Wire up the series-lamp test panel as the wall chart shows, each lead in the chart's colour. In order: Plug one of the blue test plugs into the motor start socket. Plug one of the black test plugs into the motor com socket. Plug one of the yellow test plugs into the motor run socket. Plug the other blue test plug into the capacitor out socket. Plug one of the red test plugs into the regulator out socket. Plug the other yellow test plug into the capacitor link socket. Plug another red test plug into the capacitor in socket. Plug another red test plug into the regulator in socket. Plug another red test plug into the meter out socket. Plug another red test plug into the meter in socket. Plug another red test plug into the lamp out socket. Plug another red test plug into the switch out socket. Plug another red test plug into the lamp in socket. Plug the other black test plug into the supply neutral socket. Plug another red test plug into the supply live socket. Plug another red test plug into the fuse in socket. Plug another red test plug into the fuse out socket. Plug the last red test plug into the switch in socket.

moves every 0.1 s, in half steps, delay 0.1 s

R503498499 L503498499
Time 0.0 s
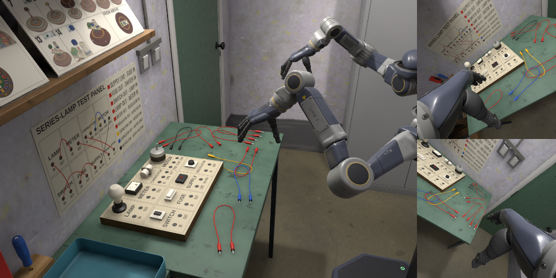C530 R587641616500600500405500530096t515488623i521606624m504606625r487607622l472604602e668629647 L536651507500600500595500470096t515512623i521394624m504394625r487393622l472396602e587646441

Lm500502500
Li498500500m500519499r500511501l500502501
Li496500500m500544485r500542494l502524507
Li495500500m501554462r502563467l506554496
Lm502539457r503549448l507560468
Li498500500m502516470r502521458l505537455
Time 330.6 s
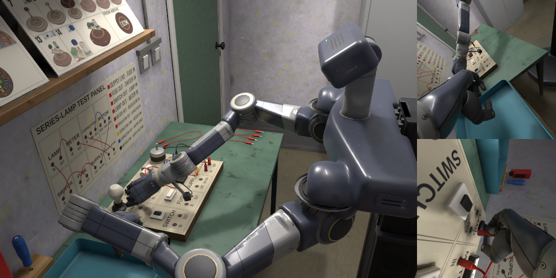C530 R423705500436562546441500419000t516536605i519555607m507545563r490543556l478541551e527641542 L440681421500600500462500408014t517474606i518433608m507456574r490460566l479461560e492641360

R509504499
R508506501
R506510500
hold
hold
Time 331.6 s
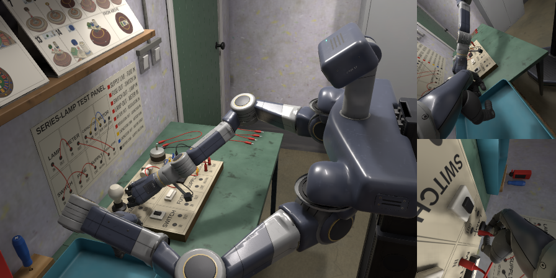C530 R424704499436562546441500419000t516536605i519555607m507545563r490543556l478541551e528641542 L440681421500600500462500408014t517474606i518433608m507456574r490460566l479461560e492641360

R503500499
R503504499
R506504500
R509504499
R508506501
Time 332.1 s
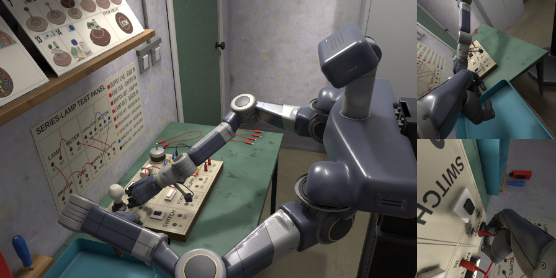C530 R424705499436562546441500419000t516536605i519555607m507545563r490543556l478541551e528642542 L440681421500600500462500408014t517474606i518433608m507456574r490460566l479461560e492641360

R506508500e499502497
hold
hold
R504506501
hold
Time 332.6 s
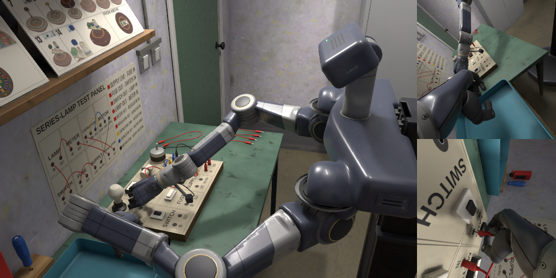C530 R425706499436562546441500419000t515536605i519556607m507545563r490543556l478541551e528642542 L440681421500600500462500408014t517474606i518433608m507456574r490460566l479461560e492641360

Rt506519489i504481487
R507504503499500497500t506517491i504483489
R514504503498500495500t505516492i503484490
R518506503494500489500
R518506503491500486500t504515493i503485491
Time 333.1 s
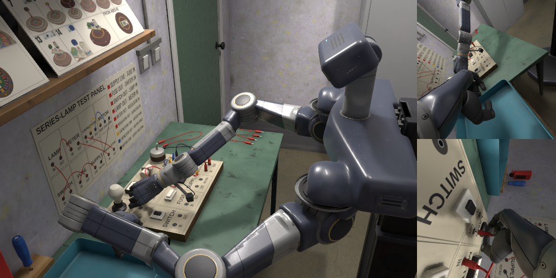C530 R426706499439565545441500419000t516536605i519556608m507545563r490543556l478541551e528639542 L440681421500600500462500408014t517474606i518433608m507456574r490460566l479461560e492641360

R514506503493500491500
Rt503514493
R507506503499500497500
Rt502514492
hold
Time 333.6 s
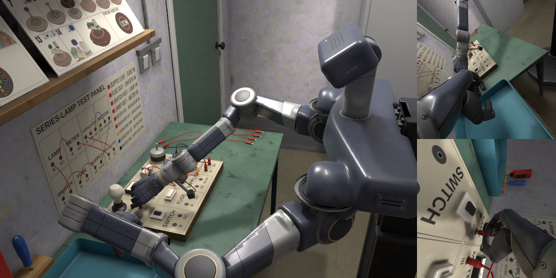C530 R427706499442569542441500419000t518536606i519556609m507545563r490543556l478541551e527636542 L440681421500600500462500408014t517474606i518433608m507456574r490460566l479461560e492641360

Rt502517491i504483489
R508508501t502520488i504480486
R508514501t503521487i505479485
R510518502
R511520504
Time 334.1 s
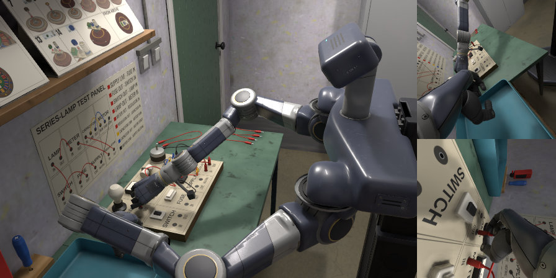C530 R428707499441569542441499419000t517536606i518556609m507545563r490543556l478541551e528637543 L440681421500600500462500408014t517474606i518433608m507456574r490460566l479461560e492641360

R511522504
R511524504
R507522503
R506524502
R506518502
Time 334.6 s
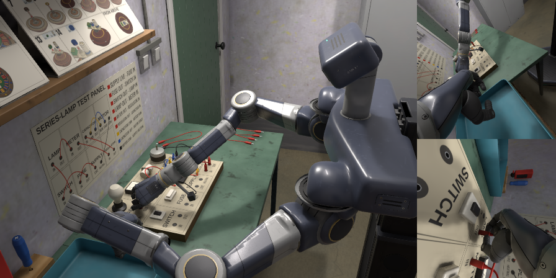C530 R427709499441569542441499419000t516537605i518557609m507545563r490543556l478541551e528639543 L440681421500600500462500408014t517474606i518433608m507456574r490460566l479461560e492641360

R507520503
R506522502
R506524502501500496500
hold
hold
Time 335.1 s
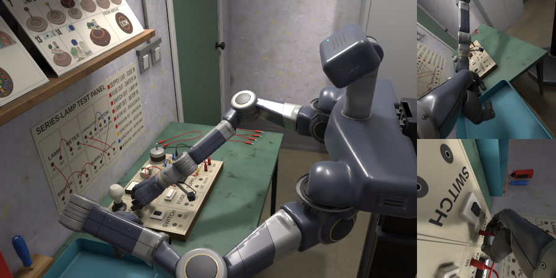C530 R427709499442569542441499419000t516537605i518557609m507545563r490543556l478541551e527639542 L441681421500600500462500408014t517474606i518433608m507456574r490460566l479461560e492641361

hold
Re507532505
Re513556510
Re516564508
Re517566505
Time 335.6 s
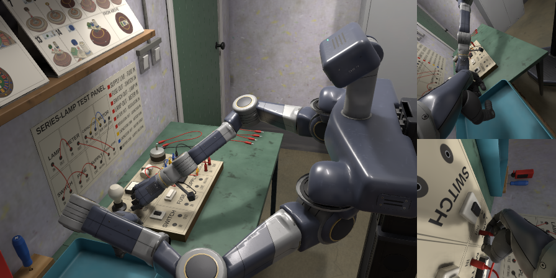C530 R427709499442569542441499419000t516537605i518557609m507545563r490543556l478541551e530646544 L441681421500600500462500408014t517474606i518433608m507456574r490460566l479461560e492640361

Re519570501
Re519570497
Re519570490
Re518568486
Re519570479
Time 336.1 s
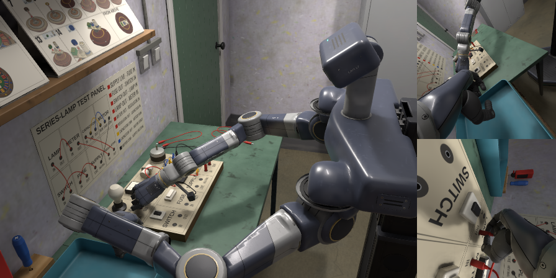C530 R427709499441569542441499419000t515537605i518557609m507545563r490543556l478541551e535662543 L441681421500600500462500408014t517474606i518433608m507456574r490460566l479461560e492641361

Re518568475
Re518564471
R506520502t505519489i505479485e516554470
R504508501t504512494i503487491m500499504r500499502l500499501e505528481
R502500501503500499500t502500501i500500497m500498507r500498506l501498506
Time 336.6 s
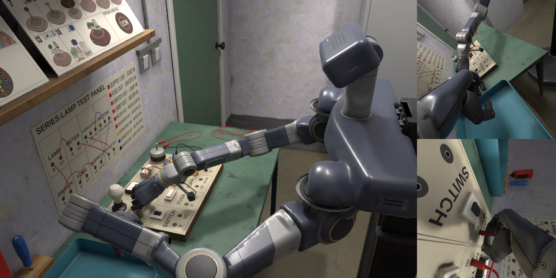C530 R427709499442570542441500419000t516537605i518557609m507545563r490543556l478541551e538675538 L440681421500600500462500408014t517474606i518433608m507456574r490460566l479461560e492641361

R502500501t502493502i499507499m499499506r500496507l501498505
Rt501492503i499508500m499499509r500498508l500499503
Rt501493502i499507500m499500507r500500507l500500502
R505498498t500498500i500503500m500501508r500501506
R514484491t500500499i500499500l501500502
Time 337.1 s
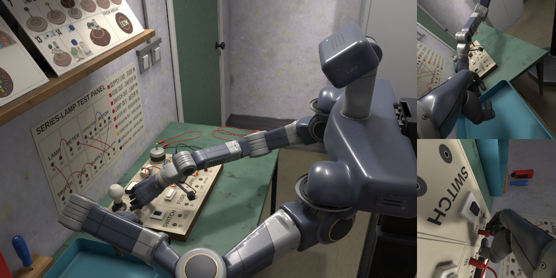C530 R428708499442569543441500419011t518528608i517566608m506543574r490540567l478539557e538675538 L441680421500600500462500408014t517474606i518433608m507456574r490460566l479461560e492641360

R527462485t500501499i500499500m500502504
R538430485m500501501r500501500l500500502
R546410497m500500498r500500498
R547408516499500497500
R543420532496502494500m500500498e510466536
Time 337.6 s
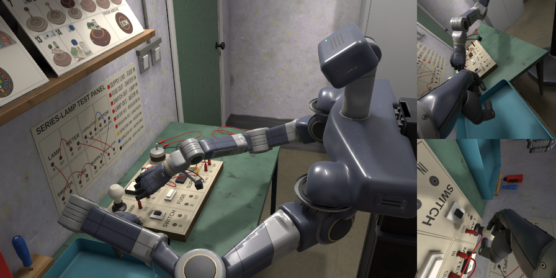C530 R437690497442569543441500419010t518529607i518565608m506544576r490540567l478539559e541672543 L440681421500600500462500408014t517474606i518433608m507456574r490460566l479461560e492641360

R537440536495502491500e510468534
R534460535493502491500
R529472531493504491500
R523478528494504489500
R519484529492504488500
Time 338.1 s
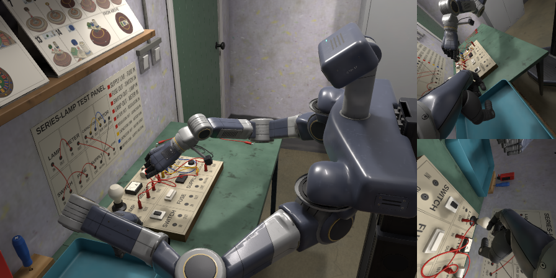C530 R446680506449576539439500421010t518529607i518565608m506544575r490540567l478539560e544667550 L440681421500600500462500408014t517474606i518433608m507456574r490460566l479461560e492641360

R518486535492504488500
R526486544489504485500
R536486557484506481500
R547488568479508477500
R553492574476510473500e530486527
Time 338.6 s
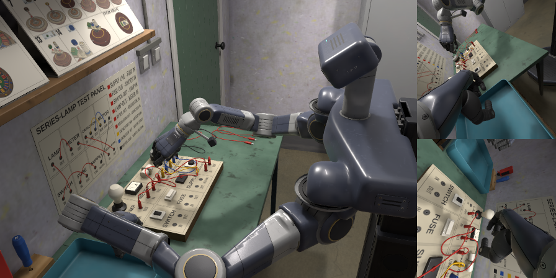C530 R454677519464588531435500424010t518529607i518565608m506544575r490540567l478539560e549665555 L440681421500600500462500408014t517474606i518433608m507456574r490460566l479461560e492641360

R556500576475510471500
R558506576475510471500
R560510571473510470500
R559512564474510473500
R552514555477508476500
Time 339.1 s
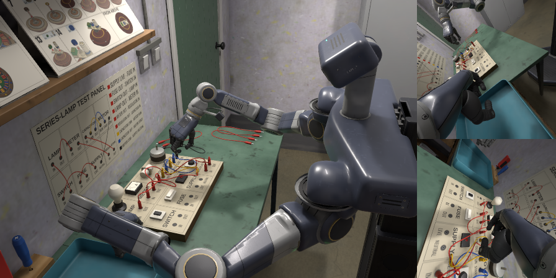C530 R471679538491599509428500430010t518529607i518565608m506544575r490540567l478539560e559665561 L440681421500600500462500408014t517474606i518433608m507456574r490460566l479461560e492641360

R545512543483506483500
R533510530491504490500e519500507
R522506520495502496500
R512502509499500497500
hold
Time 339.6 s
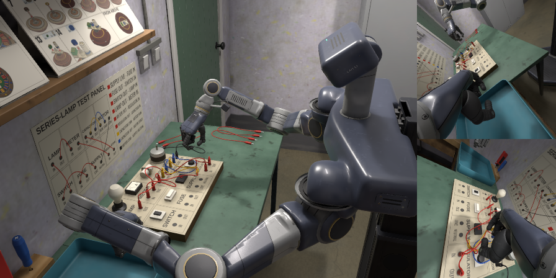C530 R479681545500600500426500433010t518529607i518565608m506544575r490540567l478539560e564666562 L440681421500600500462500408014t517474606i518433608m507456574r490460566l479461560e492641360

hold
hold
hold
B500497500
B500489500
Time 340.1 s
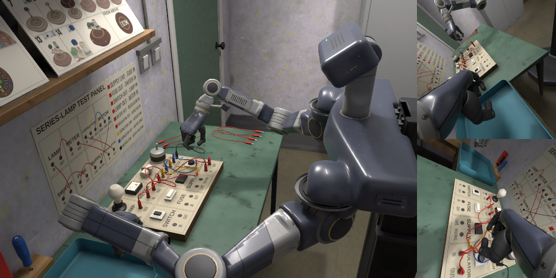C530 R479681545500600500426501433010t518529607i518565608m506544575r490540567l478539560e564665563 L440681421500600500462500408014t517474606i518433608m507456574r490460566l479461560e492641361

B500479500
B500470500
B500461499
B500453499
B500446499
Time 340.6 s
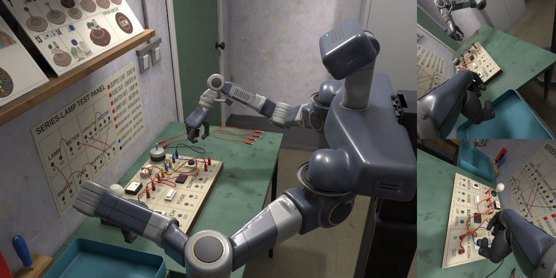C530 R484681563500600501426501433010t518529607i518565608m506544575r490540567l478539560e569665580 L446681439500600501461501408014t517474606i518433608m507456574r490460566l479461560e497641378

B500441500
B500437500
B500434499
B500433499
B500433499
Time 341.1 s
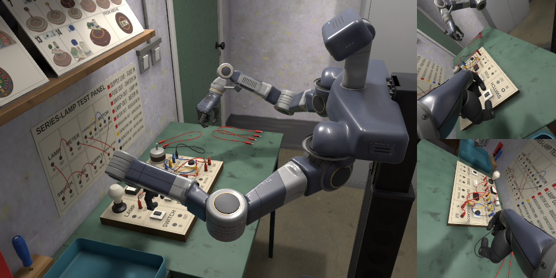C530 R495681596500600500426501433010t518529607i518565608m506544575r490540567l478539560e580665613 L456681472500600500461500408014t517474606i518433608m507456574r490460566l479461560e508641411

B500434499
B500437499
B500442499
B500448499
B499455500
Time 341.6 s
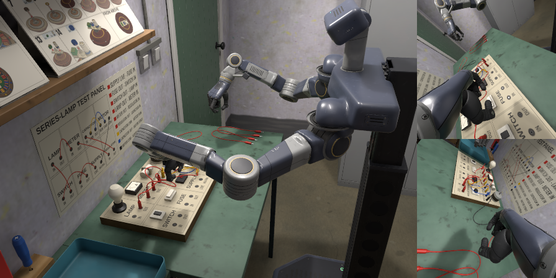C530 R505681629500600500426500433010t518529607i518565608m506544575r490540567l478539560e590665645 L466681505500600500461500408014t517474606i518433608m507456574r490460566l479461560e517641443

R500498494 B499462500
B500471500
B500480499
B500490499
hold
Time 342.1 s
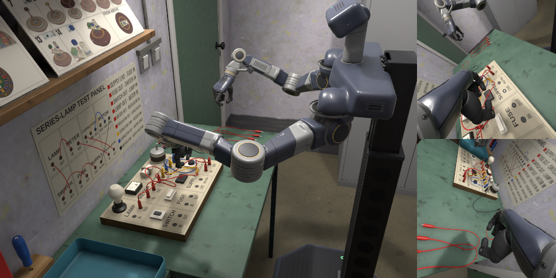C530 R510682643500600500426500433010t518529607i518565608m506544575r490540567l478539560e595665658 L471681519500600500461500408014t517474606i518433608m507456574r490460566l479461560e522641457

hold
hold
hold
hold
L513498511t500497500i500503500
